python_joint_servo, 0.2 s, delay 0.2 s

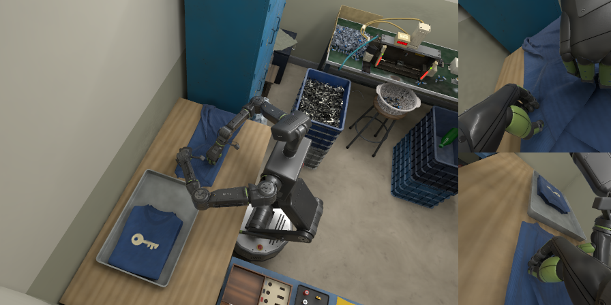R joints 71 31 -87 108 72 -51 0, 404 22 831, 0 0 -100, 23 97 0, 0, tips 14 41 125, 21 52 126, 4 51 126, -13 47 122, -27 49 109. L joints 78 32 -91 77 98 -47 -28, 558 73 825, 0 0 -100, -40 92 0, 24, tips 15 -27 124, 21 -66 125, 4 -67 125, -13 -67 122, -28 -69 109. Torso joints 373. Base. Camera 50 928 2490, 16 -52 -84, -90 -42 9
right.servo_j([1.242, 0.536, -1.520, 1.883, 1.263, -0.898, 0.007])
right.gripper.move(0.000)
right.move_thumb(0.014, 0.041, 0.125)
right.move_index(0.021, 0.052, 0.126)
right.move_middle(0.004, 0.051, 0.126)
right.move_ring(-0.013, 0.047, 0.122)
right.move_little(-0.027, 0.049, 0.109)
left.servo_j([1.363, 0.552, -1.591, 1.346, 1.712, -0.815, -0.490])
left.gripper.move(0.024)
left.move_thumb(0.015, -0.027, 0.124)
left.move_index(0.021, -0.066, 0.125)
left.move_middle(0.004, -0.067, 0.125)
left.move_ring(-0.013, -0.067, 0.122)
left.move_little(-0.028, -0.069, 0.109)
torso.move(0.373)
base.move(0.000, 0.000, 0.000)

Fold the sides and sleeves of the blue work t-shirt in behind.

right.servo_j([1.246, 0.515, -1.517, 1.845, 1.293, -0.897, -0.034])
right.move_thumb(0.016, 0.056, 0.120)
right.move_index(0.020, 0.041, 0.122)
right.move_middle(0.005, 0.046, 0.124)
right.move_little(-0.027, 0.050, 0.109)
left.servo_j([1.358, 0.537, -1.579, 1.305, 1.727, -0.826, -0.522])
left.move_thumb(0.015, -0.028, 0.125)
left.move_index(0.021, -0.065, 0.126)
